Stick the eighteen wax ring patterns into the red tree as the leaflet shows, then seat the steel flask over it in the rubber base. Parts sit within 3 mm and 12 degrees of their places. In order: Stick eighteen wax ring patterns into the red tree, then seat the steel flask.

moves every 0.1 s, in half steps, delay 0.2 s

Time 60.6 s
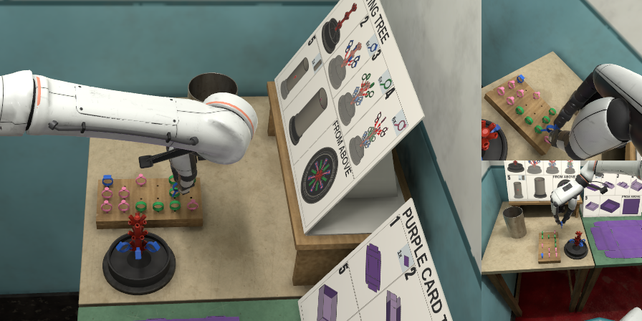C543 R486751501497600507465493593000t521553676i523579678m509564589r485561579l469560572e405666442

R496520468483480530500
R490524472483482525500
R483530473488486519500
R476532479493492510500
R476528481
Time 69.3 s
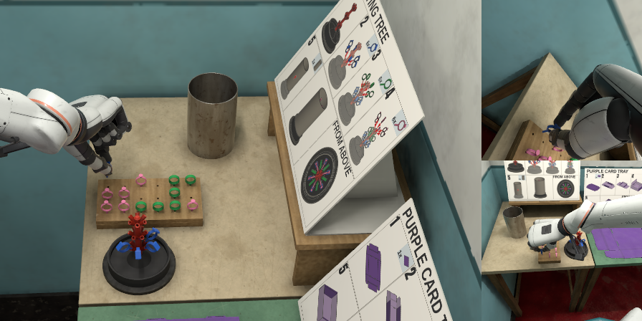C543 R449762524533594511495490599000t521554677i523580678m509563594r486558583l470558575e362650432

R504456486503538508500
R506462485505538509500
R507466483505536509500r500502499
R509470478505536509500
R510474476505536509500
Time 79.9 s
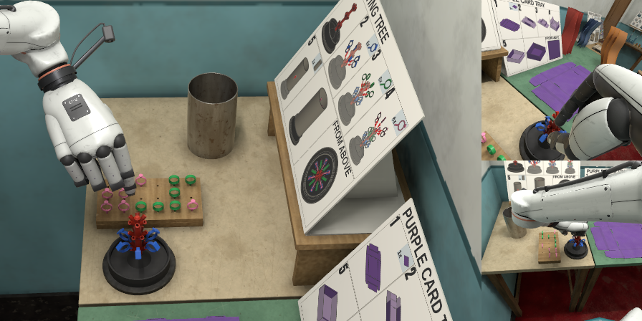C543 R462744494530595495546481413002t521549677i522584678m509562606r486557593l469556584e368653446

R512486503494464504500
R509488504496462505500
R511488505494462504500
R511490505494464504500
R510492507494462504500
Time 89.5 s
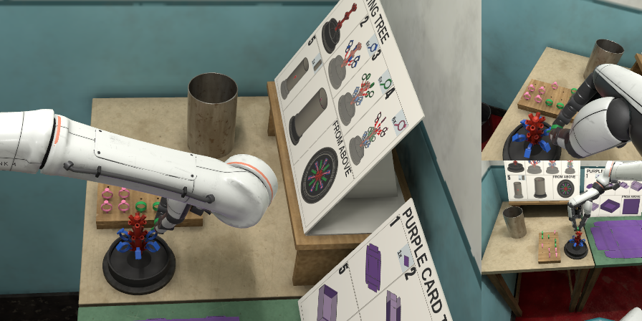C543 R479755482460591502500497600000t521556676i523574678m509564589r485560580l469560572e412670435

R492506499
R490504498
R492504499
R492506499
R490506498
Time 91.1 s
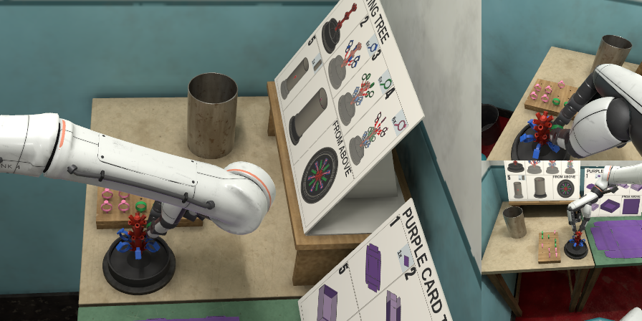C543 R476758482455589501499499600000t521555677i523575679m509564589r485560580l469560572e413671435

Rt500495500i499507499m500499506r500500504l501497503
Rt500497500i499506500r500498505l500498504
Rt500499500m500499511r501496506l501497508
Rr500498508l500500505
Rm499501505l501500503
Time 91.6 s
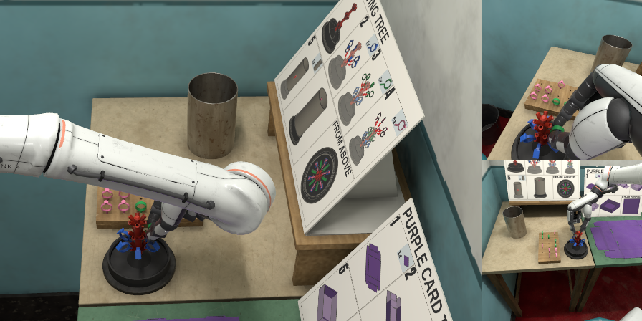C543 R476758482455589501499499600000t521550676i523580678m509563594r486559583l469557575e413671435

Rm499500503r500501505l501500502
Rm500500503r500500503l501500502
Rr500500503l500500502
Rm500500502l500500502
hold
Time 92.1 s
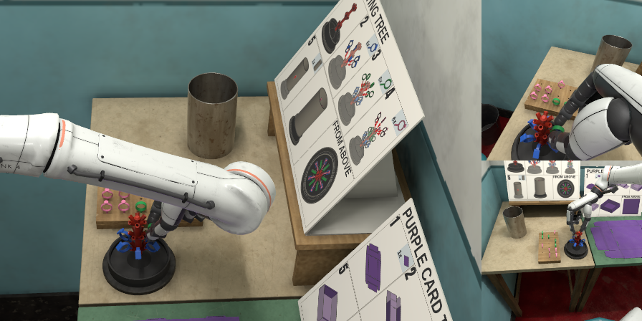C543 R476758482455589501499499600000t521550676i523582678m509562603r486557592l470557582e413671435

Rl501499501
Rm500500501l501499501
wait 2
R507498499
R517496501
R528488501
R531480504501500498500
R525478517502500486500
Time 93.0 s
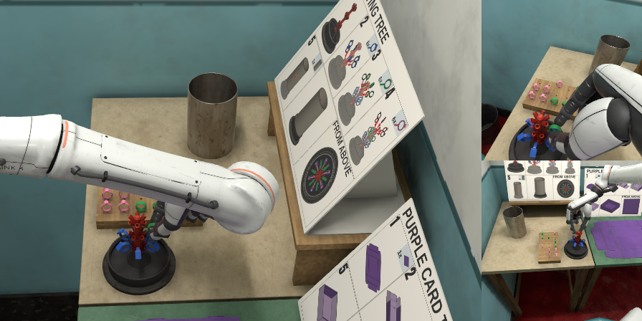C543 R478758482455589501499499600000t521550676i523582678m509562606r486557594l470555584e414672436

R513486531503500473500
R502488546504500465500
R496494555506500461500
R490500563507502459500
R487504566507502459500
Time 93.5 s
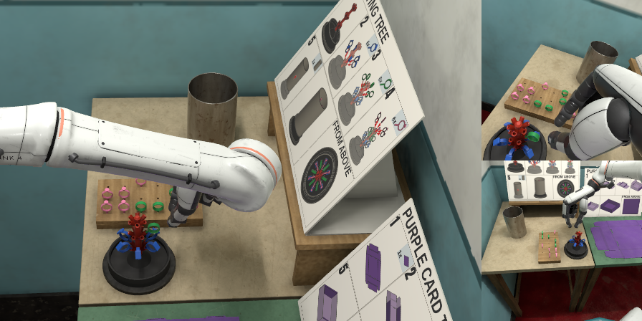C543 R485755488470595502499497600000t521550676i523582678m509562606r486557594l470555584e411670437

R482508568507500459500
R480512568507500459500
R477516564507500457500
R477518558509500458500
R478520547508500462500
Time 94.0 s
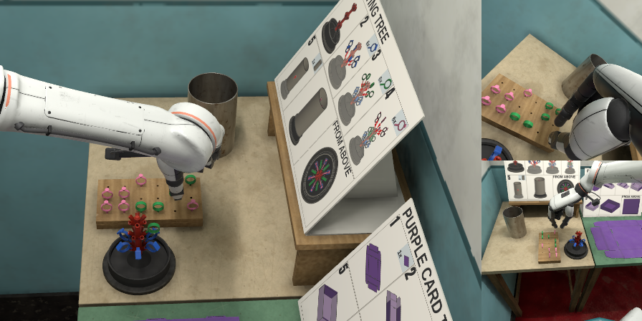C543 R484757507505600506497494600000t521550676i523582678m509562606r486557594l470555584e395660440

R481522533506500466500
R487522516503500477500
R495520502
R499512497
hold
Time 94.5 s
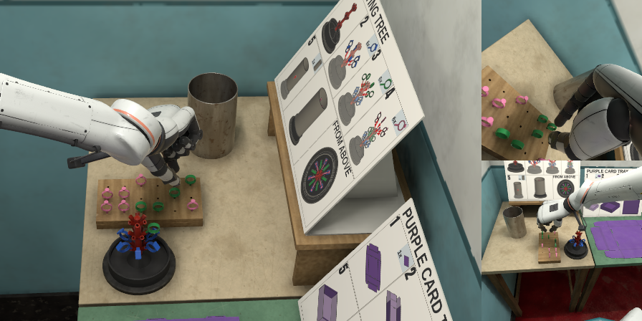C543 R481763519534593510495491599000t521550676i523582678m509562606r486557594l470555584e383655441

hold
hold
R499510497
R500524496
R500530496
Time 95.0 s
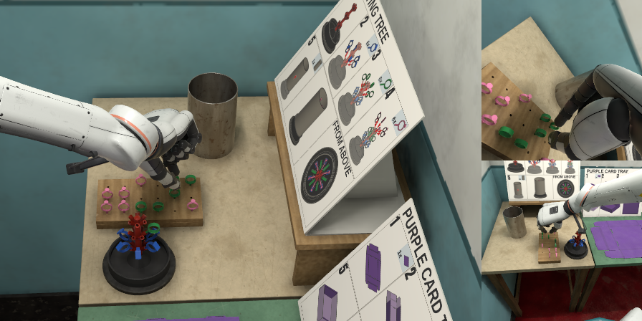C543 R481765519535593511495490599000t521550676i523582678m509562606r486557594l470555584e384656441

R500528496
R499522497
R499514497
R498508499
hold
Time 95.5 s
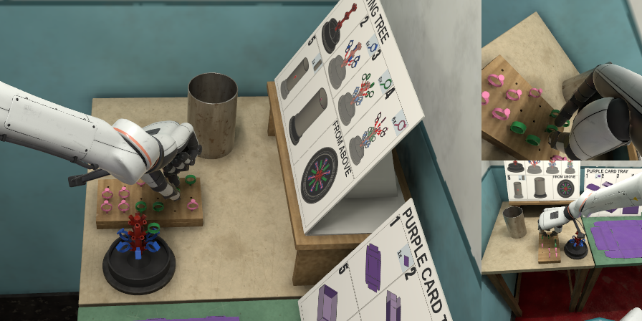C543 R481772518535593511495490599000t521550676i523582678m509562606r486557594l470555584e387657442

hold
hold
Rt500505500i501495500
hold
Ri501494500
Rt500504500i500495500
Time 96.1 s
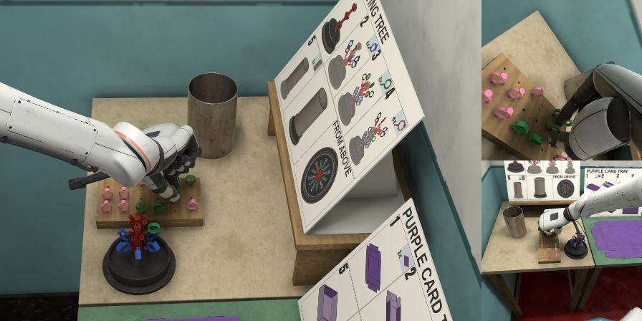C543 R481773518535593511495490599000t521553677i523580679m509562606r486557594l470555584e388657443

R499494497t500504500
R499488497t500499500
R499480497t500503499i501494498m500500499r500500499l500500499
R498472499t501508497i502490497m500499495r500500496l500500496
R498462499i501493497l501501496
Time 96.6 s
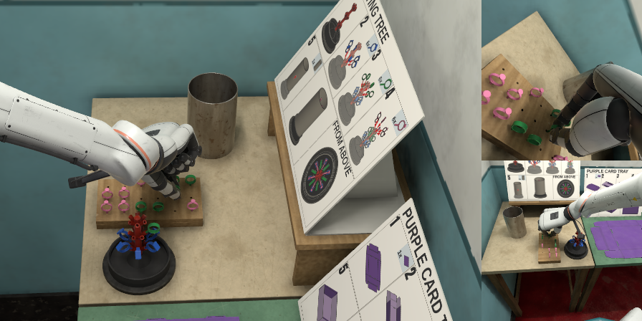C543 R481771518535593511495490599000t521555677i523575679m509562606r486557594l470555584e387657442

R498450499t501510497i501493497m500500495r500500496l501501496
R499446497499504502500t501508498m500500495r500500496l501501496
R500448500497510501500r500500496
R500454500495518502500m500500496r500501496l500501497
R500456500493524501500i501492498m500500496r500501496l500501497
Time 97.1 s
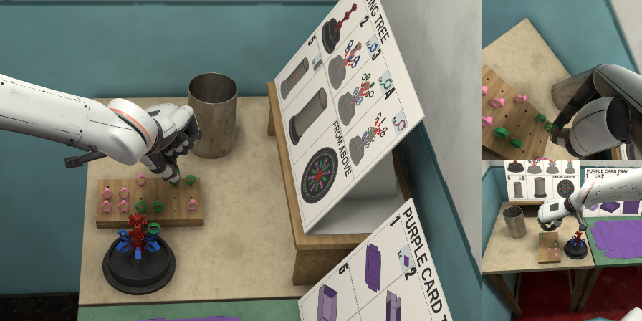C543 R481760518535593510497491600000t521557676i523574678m509562598r486557588l470557578e382655440

R501460498493528501500
R502462496495530502500m500500496r500501496l500501497
R502466496495532502500
R502470496495530502500m500501497r499501497l500501498
R502472494496530500500
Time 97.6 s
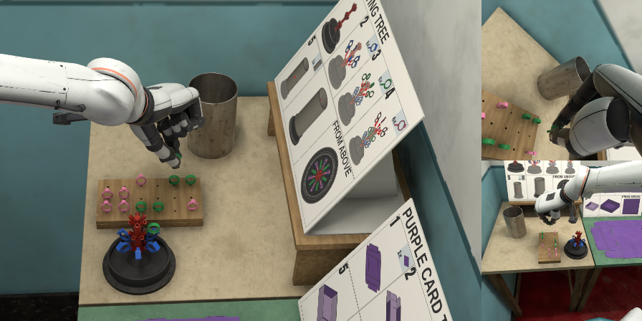C543 R482749517533594496522496597000t521556677i523574679m509562592r486558582l469558574e375653438

R501474492496532498500m500502498r499502499
R501478492494532498500
R501480492494530498500
R500482489495532496500
R500486489494534493500
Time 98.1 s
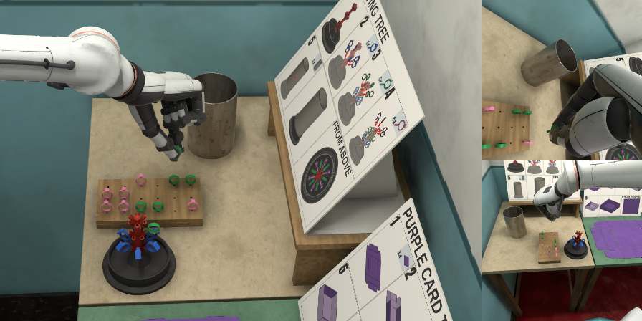C543 R482743515529594483550500587000t521556677i523574679m509564589r485560580l469559572e370652438

R498490490493534491500
R497492492491534490500
R497494492488534486500
R499496493487534486500
R497498492487534486500
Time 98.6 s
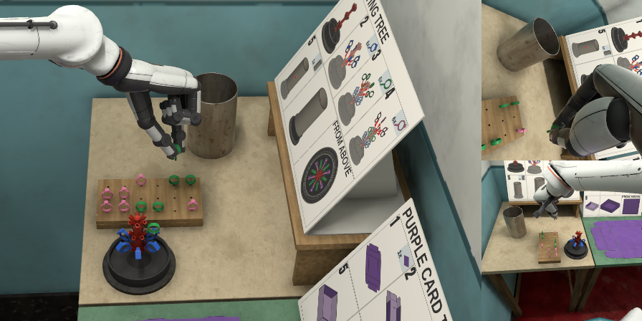C543 R483739512528591469575499567000t521556677i523574678m509564589r485560580l469559572e369652439

R496500494484532487500
R494504493482534486500
R495506491481534488500
R495508491481532490500
R495508491479532489500
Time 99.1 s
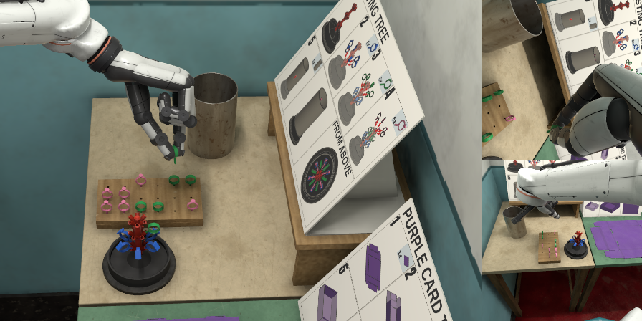C543 R482739509526582450592495540000t521556677i523574678m509564589r485560580l469559572e372654447

R496512490478532491500
R494514489477534492500
R495514487476534494500
R495516487476532496500
R496516485477532499500
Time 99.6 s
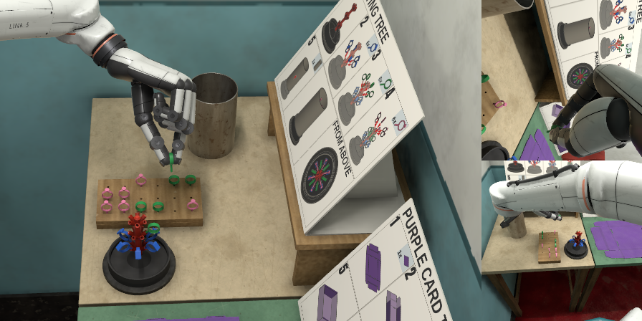C543 R481740506515570430599490512000t521556677i523574679m509564589r485560580l469559572e380661462

R496518485475534502500
R494520482476534505500
R495524481478534506500
R495524476478532506500
R493528475479530508500
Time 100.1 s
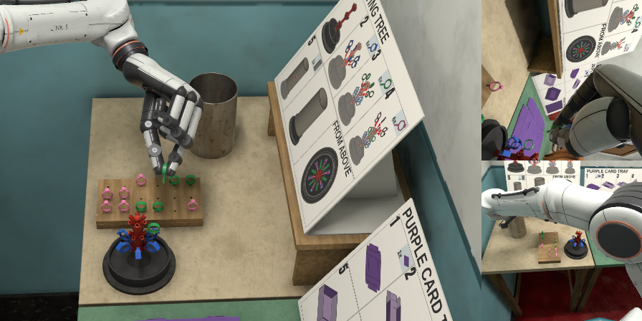C543 R479743502492555417598489484000t521556677i523574679m509564589r485560580l469559572e391674478

R492530473483528510500
R490532472487522510500
R487534469491514507500
R486534466
R487528470
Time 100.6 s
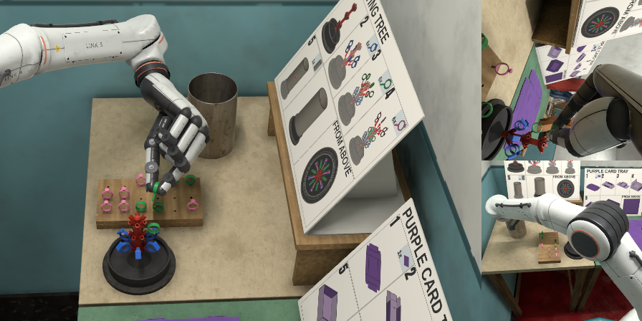C543 R476750496470542414592490463000t521556677i523574679m509564589r485560580l469559572e401689485

R489520480
R494512489
hold
hold
R497498497t502509497i501493498r500501499
